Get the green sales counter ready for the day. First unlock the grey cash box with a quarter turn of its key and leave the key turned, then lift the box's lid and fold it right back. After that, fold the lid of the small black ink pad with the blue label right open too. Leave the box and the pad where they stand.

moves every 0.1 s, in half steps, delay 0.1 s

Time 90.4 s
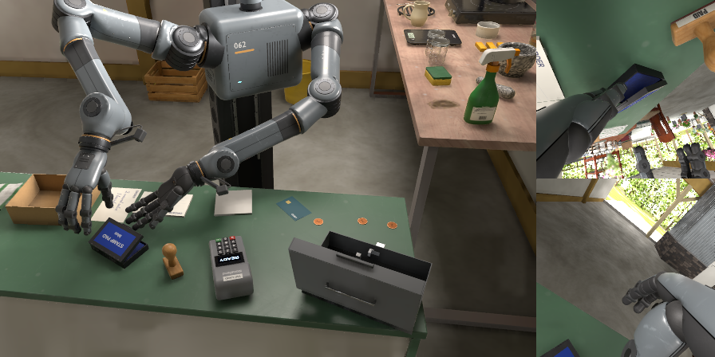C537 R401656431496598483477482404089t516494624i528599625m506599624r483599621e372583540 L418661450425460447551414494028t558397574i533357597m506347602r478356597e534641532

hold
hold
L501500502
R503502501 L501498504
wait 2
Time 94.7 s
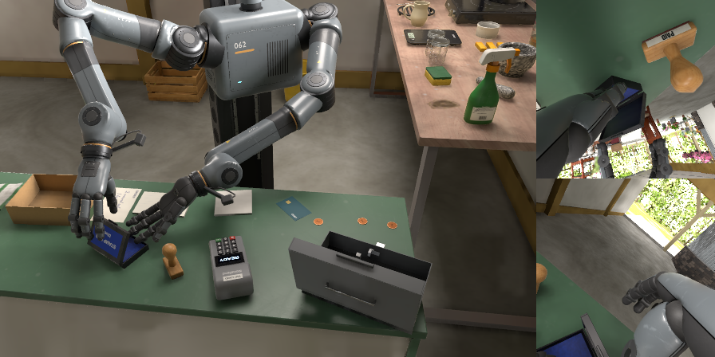C537 R403665433499599483494483402089t516494624i528599625m506599624r483599621e372585539 L422663440429459442551414498026t558397574i533359598m506350605r478356597e529636530

R508530470499494498500 Li501495494
R496510472499496498500
R486494473500492500500t500501500
R482486468500484500500 Li501494493
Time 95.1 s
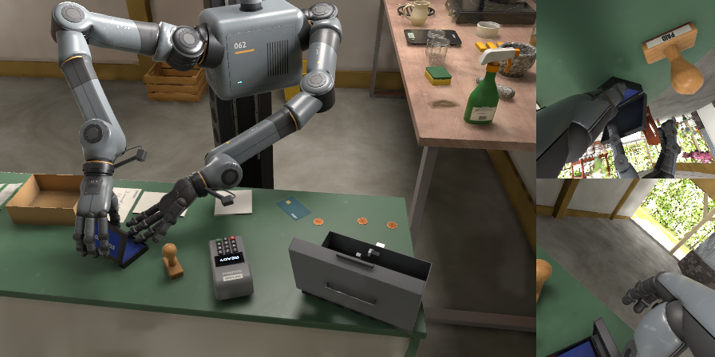C537 R404670426500599483498483401089t516494624i528599625m506599624r483599621e372589533 L422663440430459442551414498025t558397574i533359598m506350606r478356597e529636530

R479488459500478500500 Lm500501500
R477496451500470500500 Li501494492m500497496
R479510452500468500500 Li501494493
R480522456501468502500
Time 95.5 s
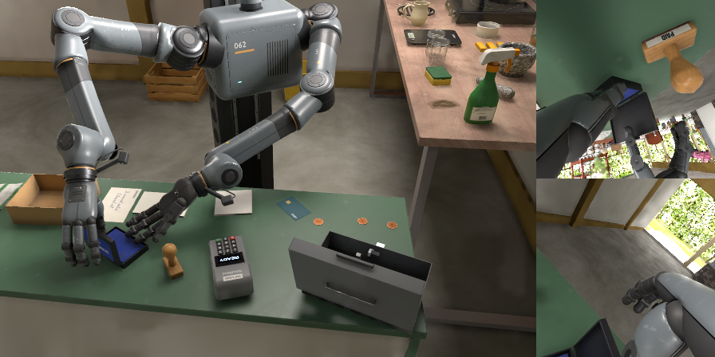C537 R400668417504599484517483403088t517495624i528599625m506599624r483599621e373592528 L422663440430459442551414498025t558397574i533359598m506352607r478356597e529636530

R483532464501470502500 Li501494492
R488540472500472500500 Li501493491
R493544479498472501500
R499542490498476501500 Li501493491
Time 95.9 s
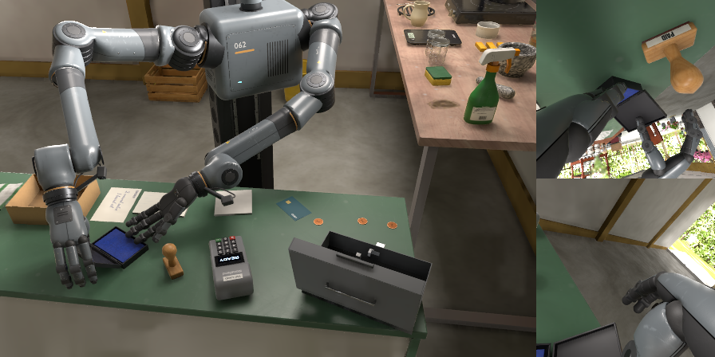C537 R397675410507599485537483409088t517494624i528599625m506599624r483599621e375599519 L422663440430459442552414498026t558397574i533358598m506351606r478356597e529636530

R503534497500480500500
R502528499500484500500 Li501494492
R502522499500488500500 Li501493490
hold
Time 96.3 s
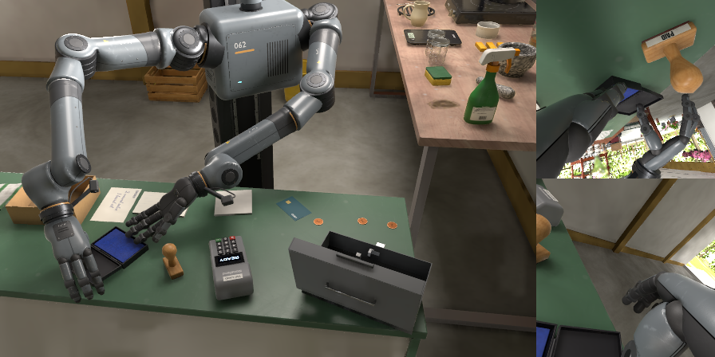C537 R397682409509598485550483415088t517495624i528599625m506599624r483599621e377603516 L422663440430459442552414498026t558397574i533358598m506351606r478356597e529636530

Li501492489
Li501493490
Li501493491
R500500500t501496499i500504500m500504500r500504500 L500504500
R501490502t501495499r500505500 L503496501i501493491
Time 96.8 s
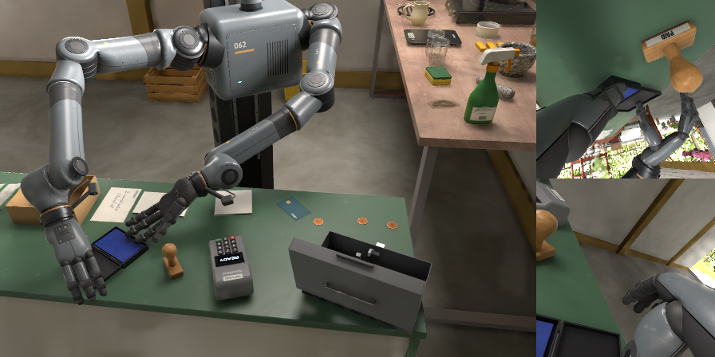C537 R398683409509599486551483416088t516494623i528599625m506599624r483599621e377603516 L422663440430458442552414499026t558397574i533358596m506351606r478356597e529636530

R501478504500498500500m500503500r500503500 L507484508
R503470514503494501500t500493498i501505498m500506499r499506500 L519472519
R505474528505488502500t500489495i501512494m500511496r499511496 L532460531i500496494e562538514
R506484542506482504500t500485493i502514492m500516492r499514493 L547452543i500503505e574538517
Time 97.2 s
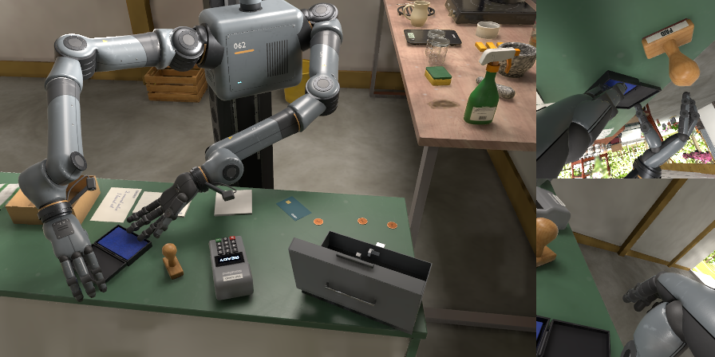C537 R398678411509599487554485417096t517488622i529604624m506605624r482606621e376600519 L424659443429460442551414498029t558397574i534351588m506350606r478356597e537642532

R505494551508478506500t500484491i502516490m500517490r498515491 L557454548i499505507e580536523
R504500554511478507500t500488492i501512491r499509494 L568458544498502501500i499506508e585528525
R505500551511478507500i501509493m500507495r499508495 L576462537
R506500553511478507500t499492494 L583466532i500502502
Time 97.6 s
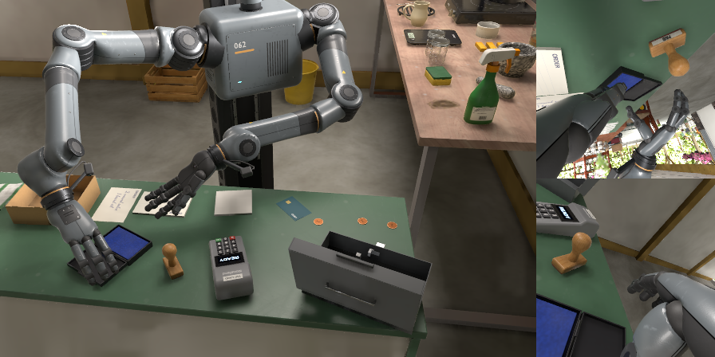C537 R399677422506600495566492426096t518478617i531621614m506623614r481621612e374596523 L437649452429460442550414498027t558397574i533356595m506350606r478356597e555648537

R508500552510478505500 L586468529
R510504547510480503500r500501499 L588470529
R512508540507482502500 L588470529
R516512535504486501500 L588470527e584460534
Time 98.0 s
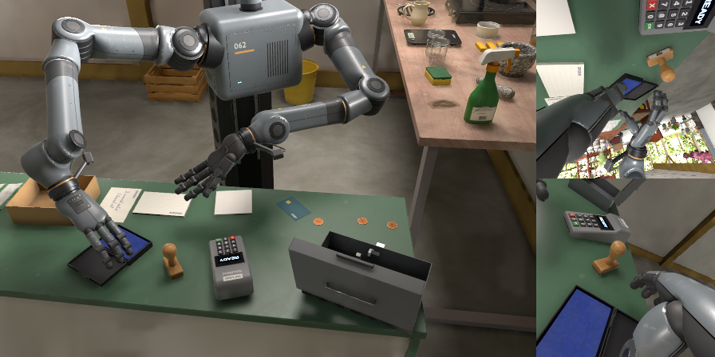C537 R400678433502600502577499437096t517469611i531624611m506625613r480625610e373594526 L456643459429460442551414498026t558397574i533358596m506350606r478356597e574642542

R516516528503490501500 L583472526
R514514523500494500500 L569476522
R510510516500494500500 L550482516
R505506509 L526490508
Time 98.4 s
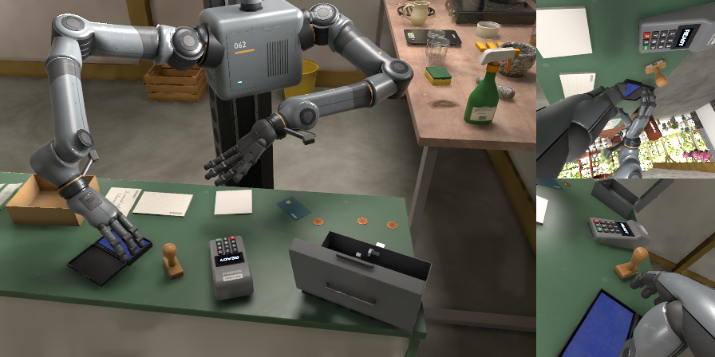C537 R404681439502600503582500442096t517469611i531624611m506625613r480625609e373593527 L472637464429460442551414498026t558397574i533358596m506350606r478356597e588633549

hold
hold
hold
R503512503496500501500t500501503i499495503m500497503r500496503
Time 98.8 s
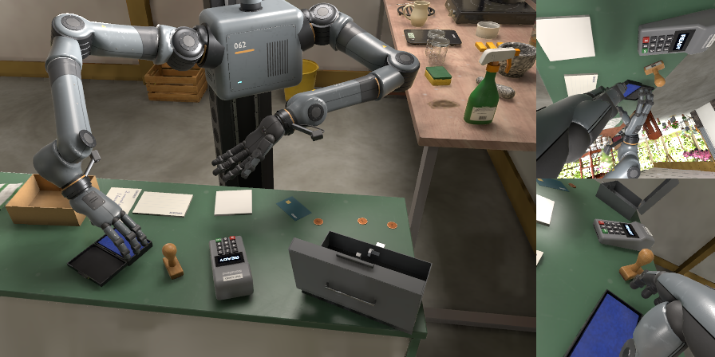C537 R404681440502600504582501443096t517469611i531624611m506625613r480625609e373593527 L474636464429460442551414498026t558397574i533358596m506350606r478356597e589631550

R507526508495498504500t500504505i499494504m500495504r501495504
R510530511495498504500r501495504
R510526509495498504500t500504503i500497503m500496503
R505516507t499500500i500501500m500499500 L500500500
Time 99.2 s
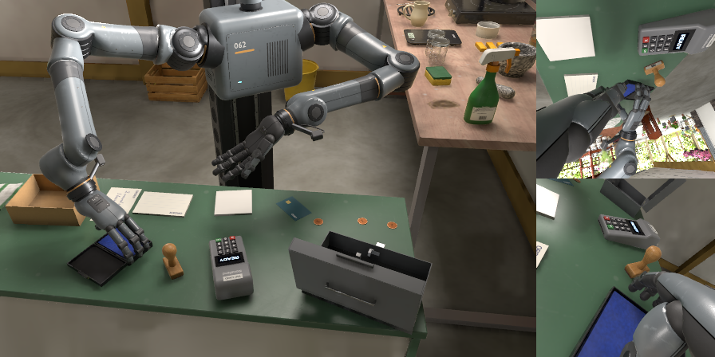C537 R405686441500600500583501444096t517473615i531619615m506620616r481620613e373593527 L474636464429460442551414498026t558397574i533358596m506350606r478356597e589631550

Rt500503501i500498500m500499500
Rt500501500i500499500m500499500
Rt500500499i500497502m500499501r501494504
Rt500498499i500501500r500497502
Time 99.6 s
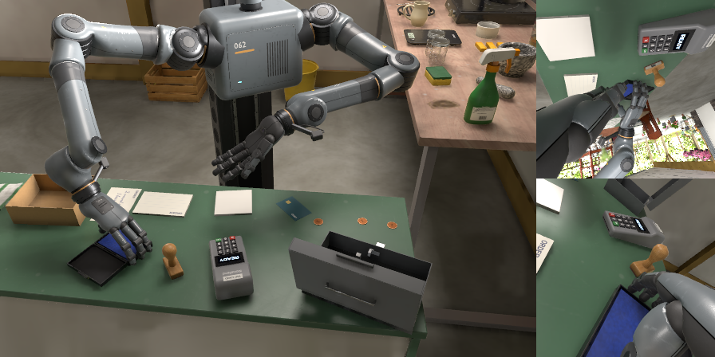C537 R405688442499600499583501444096t517476616i530617616m506619617r481619614e373593527 L474636464429460442551414498026t558397574i533358596m506350606r478356597e589631550

Rt500504501i500497502m500496503r501494503
Rt500504501i500496503m500496503r501494503
Rm500496503
Rt500504502i500496503m500495503r500496503
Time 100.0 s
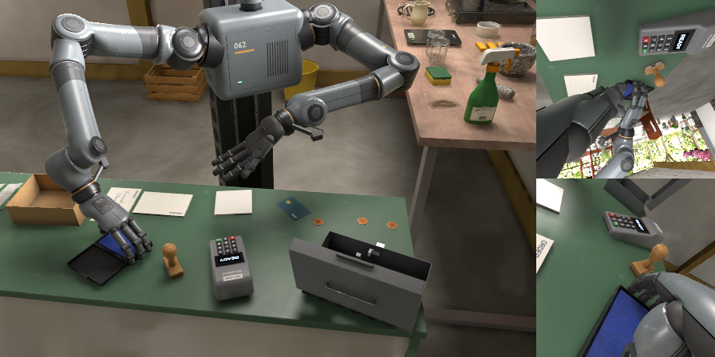C537 R405688442499600499583501444096t517479617i530615618m506615620r481612618e373593527 L474636464429460442551414498026t558397574i533358596m506350606r478356597e589631550

Rt500504502i499495503m500495503r500496502
Rt500499499i499494503m500495503r500501499
Rt500498499i500499500m500495503
Rm500495502r500502499
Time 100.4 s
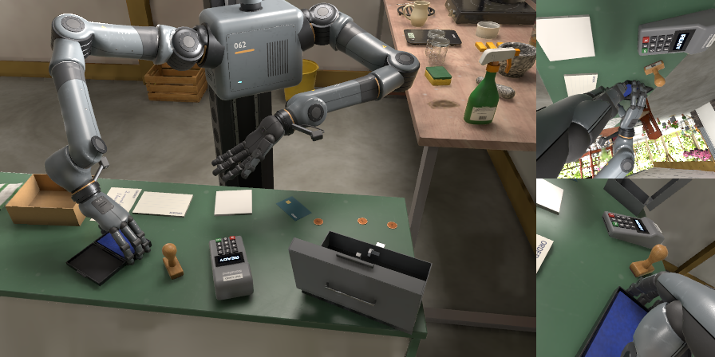C537 R406687442499600499583501444096t517479617i530611621m506610623r482610619e373593527 L474636464429460442551414498026t558397574i533358596m506350606r478356597e589631550

R500502500m500499500
Rt500504502i500496502m500499500
Rt500509503i500493503m500498500r500499500
Rt500512504i499492503m500496501r500498501
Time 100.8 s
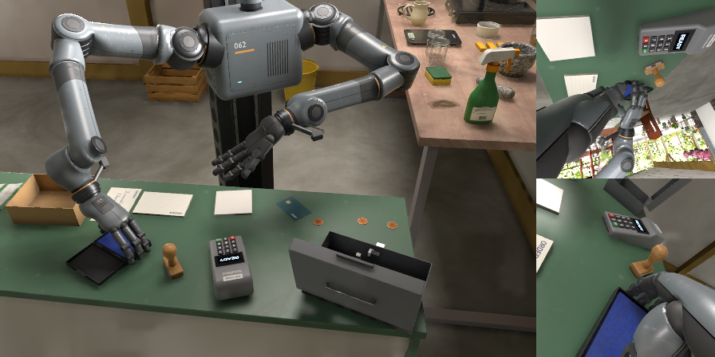C537 R406687442499600499583501444096t517481618i530611621m506610623r482611619e373593527 L474636464429460442551414498026t558397574i533358596m506350606r478356597e589631550

Rm500495501
Rt499508502
Ri499491503m500494501
Rr500498501
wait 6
Rt500506501m500493501r500497501
hold
hold
hold
R492500494500494500500e499508496
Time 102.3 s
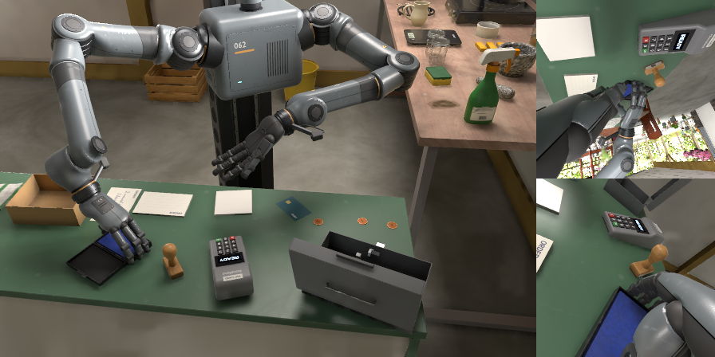C537 R406687442499600499583500444096t517482618i530611621m506610623r482610620e373593527 L474636464429460442551414498026t558397574i533358596m506350606r478356597e589631550

R485500486500486500500e495526493
R472500476500476500500e495548485
R461500467500468500500e499562473
R459500461500464500500t498506502
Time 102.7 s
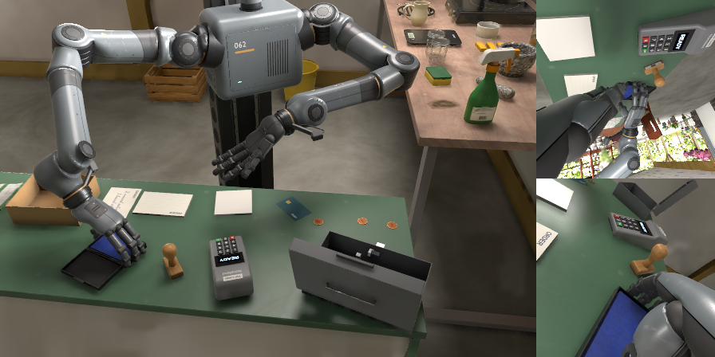C537 R400687437499600499591500459096t518482618i530611621m506610623r482610620e372602524 L474636464429460442551414498026t558397574i533358596m506350606r478356597e589631550

R463500460498464501500
R461500461498464501500
R459500461500464500500
R459502461501464502500
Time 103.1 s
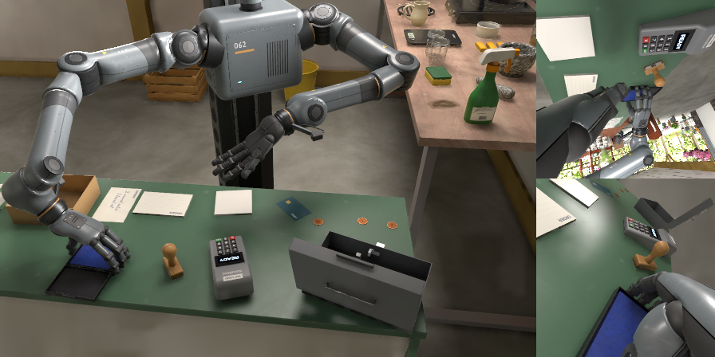C537 R392687429500600498599500485096t517481618i530611621m506610623r482610620e378616513 L474636465429460442551414498026t558397574i533358596m506350606r478356597e589631550

R463498460499466503500
R465482455491474505500e593536415
R479494478497482503500e600526427
R496512508506492500500e571514454
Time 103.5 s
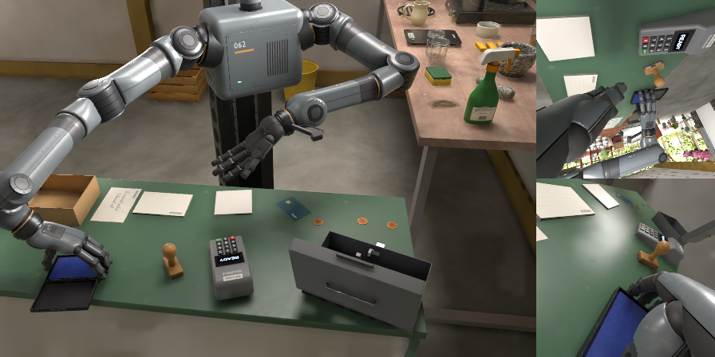C537 R385686421499600496600501505096t516481619i530611621m506610623r482610620e398624496 L474637464429460442551414498026t558397574i533358596m506350606r478356597e589631550

R506512511t500506501r500499500e529506481
R499502503501500502500e502500495
R497502499
R497500497
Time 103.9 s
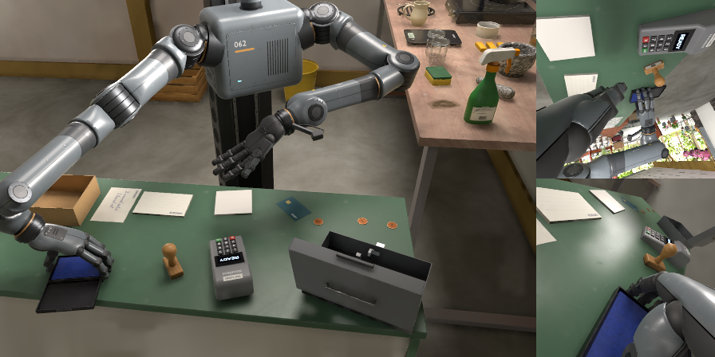C537 R386687423500600498600500507096t517482618i530611621m506610623r482610619e401625494 L474636465429460442551414498026t558397574i533358596m506350606r478356597e589631550

hold
hold
R500500500500500500500
hold
hold
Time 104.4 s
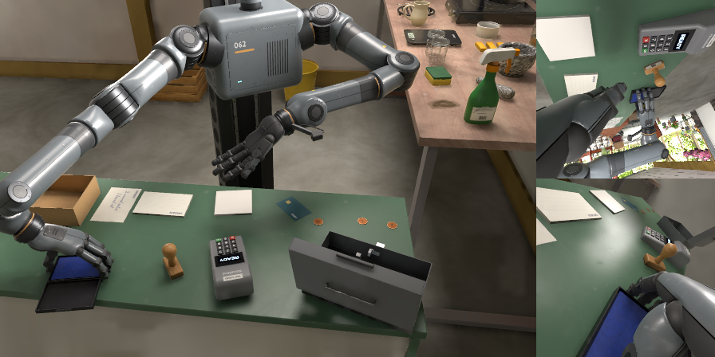C537 R386687423500600499600500508096t517481618i530611621m506610623r482610619e401625495 L474636464429460442551414498026t558397574i533358596m506350606r478356597e589631550

hold
Rt501505502
Rt500502501i500496502m500497501r500499500
Rt499500500i500501500m500501500r500501500
Rt500499499i500501499m500501499r500501499
Rt500498500i500501499m500502499r500502499
Rt500498499i500502498m500502498r500503498
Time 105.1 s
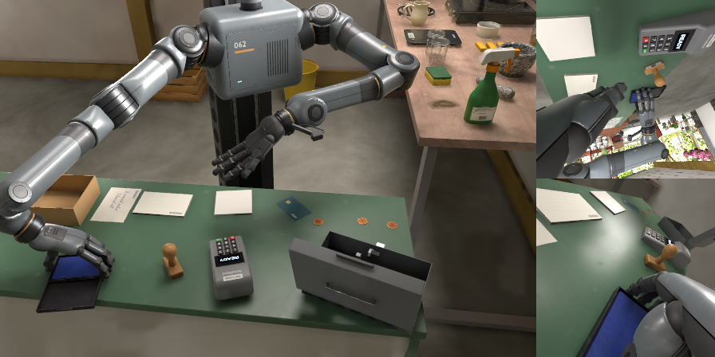C537 R386687423500600499600500508096t517479617i530612620m506611623r482611619e401626495 L474636464429460442551414498026t558397574i533358596m506350606r478356597e589631550

Rt500496499i500503498m500504498r500504498
Rt500492495i501510493m500510492r499510493
Rt500488492i501512491m500514490r499514490
Rt500491493m500512491
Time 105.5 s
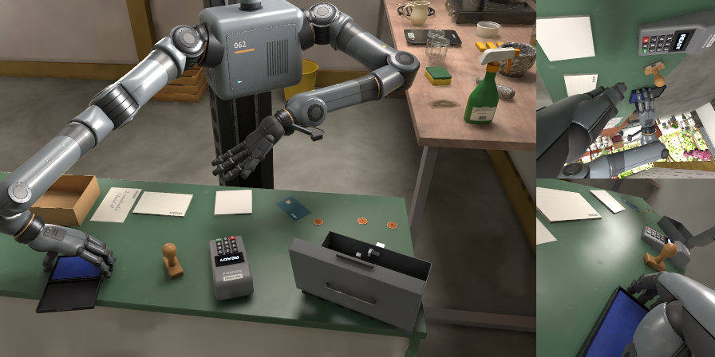C537 R386687423500600499600500507096t517478617i531621614m506620616r481620612e401625495 L474636464429460442551414498026t558397574i533358596m506350606r478356597e589631550

hold
hold
hold
Rt500500499
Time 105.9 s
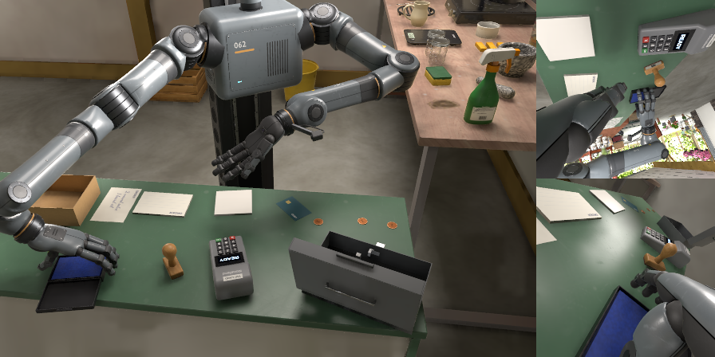C537 R386687423500600499600500507096t517467609i531626610m506627611r480627607e401625495 L474636464429460442551414498026t558397574i533358596m506350606r478356597e589631550

hold
R500498500
R500496500
R499490498
R499480496
R497468499500502500500e476504515
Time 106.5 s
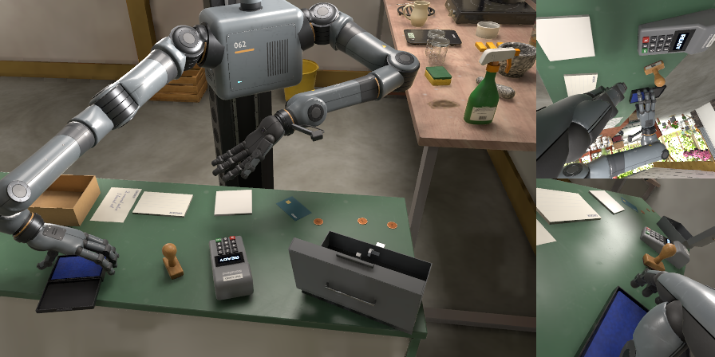C537 R386686422500600498600500507096t517467609i531626610m506627611r480627607e401624494 L474636464429460442551414498026t558397574i533358596m506350606r478356597e589631550

R499458503e455514535
R500452513500506500500e436516552
R507450525500512500500
R510450535500514500500
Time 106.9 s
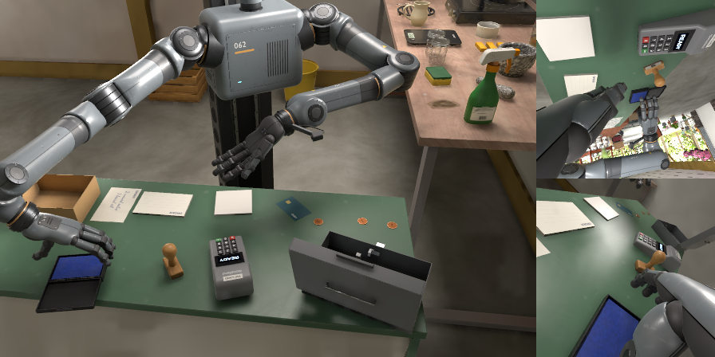C537 R386677424499600499600501504096t517467609i531626610m506627611r480627607e388627505 L474636464429460442551414498026t558397574i533358596m506350606r478356597e589631550

R513440544499518498500
R518430551499524498500
R520424557499526498500e437470586
R520424559499526498500e449468584
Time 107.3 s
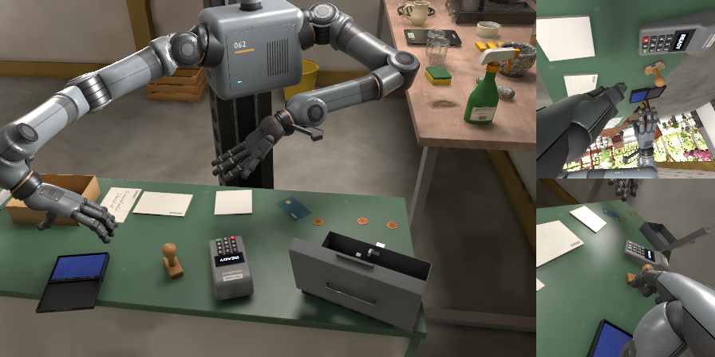C537 R389664434499600498599501489096t517467609i531626610m506627611r480627607e372623523 L474636464429460442551414498026t558397574i533358596m506350606r478356597e589631550

R518432551499524498500e463478570
R514444540502518499500
R507466525502512499500
hold
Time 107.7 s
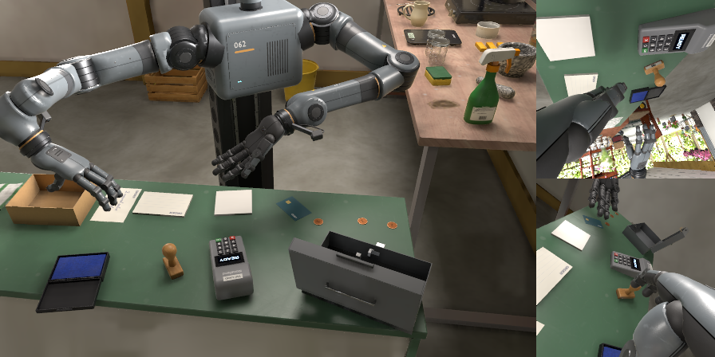C537 R393650444499600498596501473096t517467609i531626610m506627611r480627607e366620534 L474636465429460442551414498026t558397574i533358596m506350606r478356597e589631550

hold
R500502500
hold
hold
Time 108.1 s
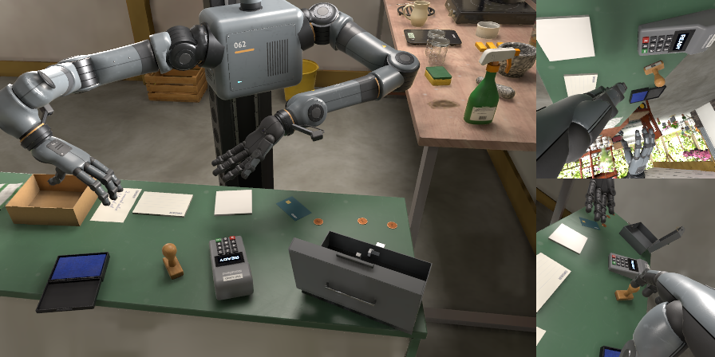C537 R393650444499600499596501472096t517467609i531626610m506627611r480627607e366621534 L474636464429460442551414498026t558397574i533358596m506350606r478356597e589631550

hold
hold
hold
hold
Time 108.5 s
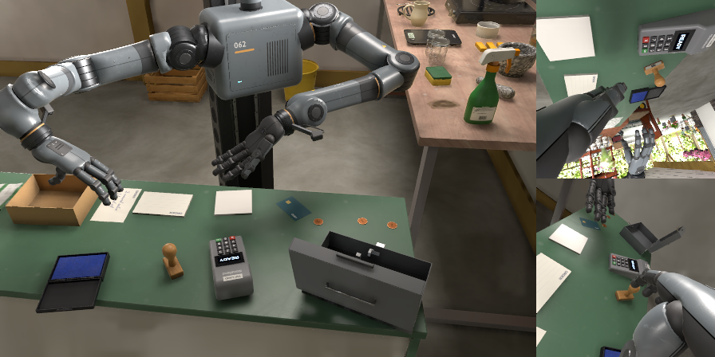C537 R393650444499600499596501472096t517467609i531626610m506627611r480627607e366621534 L474636464429460442551414498026t558397574i533358596m506350606r478356597e589631550

hold
hold
hold
hold
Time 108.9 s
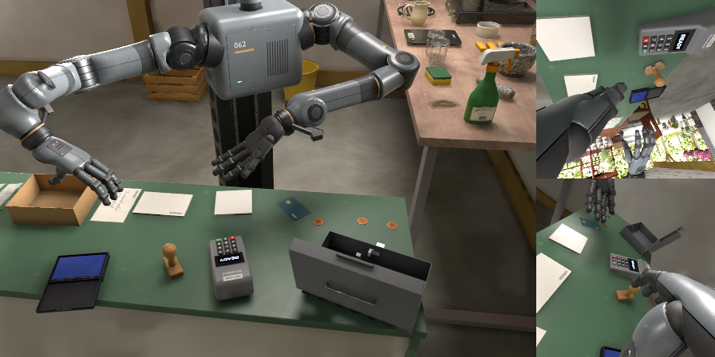C537 R393650444499600499596501472096t517467609i531626610m506627611r480627607e366621534 L474636464429460442551414498026t558397574i533358596m506350606r478356597e589631550

done
